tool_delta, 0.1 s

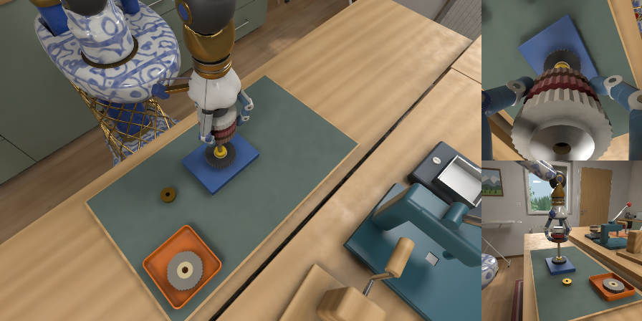R -38 445 328, 0 100 -1, 28 0 96, 69, tips 0 -42 146, 36 21 146, -37 21 146. Base. Camera 1411, 2 88 48, 100 -2 0

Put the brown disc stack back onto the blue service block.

R500500518500500500485t500516496i479486493m522487493
